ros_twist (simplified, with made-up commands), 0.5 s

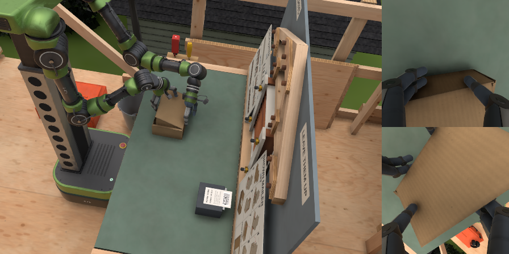R 478 -27 124, 16 10 -98, -66 -73 -18, 107, tips 0 -63 145, 12 62 146, -12 59 147. L 604 -63 78, 3 -24 -97, -17 -96 23, 70, tips 0 45 146, 12 -43 147, -12 -43 147. Base. Camera 703 -1162 1472, -5 60 -80, 98 16 6

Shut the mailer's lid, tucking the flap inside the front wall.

right_twist: {linear: {x: -0.035, y: 0.011, z: -0.032}, angular: {x: -0.31, y: 0.10, z: -0.02}}
right_gripper: {position: 0.116}
right_thumb: {thumb_x: 0.000, thumb_y: -0.013, thumb_z: -0.001}
right_index: {index_x: 0.000, index_y: 0.017, index_z: -0.002}
right_middle: {middle_x: 0.000, middle_y: 0.015, middle_z: 0.000}
left_twist: {linear: {x: 0.000, y: 0.000, z: 0.000}, angular: {x: 0.00, y: 0.00, z: 0.00}}
left_gripper: {position: 0.071}
left_thumb: {thumb_x: 0.000, thumb_y: 0.000, thumb_z: 0.000}
left_index: {index_x: 0.000, index_y: 0.000, index_z: 0.000}
left_middle: {middle_x: 0.000, middle_y: 0.000, middle_z: 0.000}
cmd_vel: {linear: {x: 0.000, y: 0.000}, angular: {z: 0.000}}
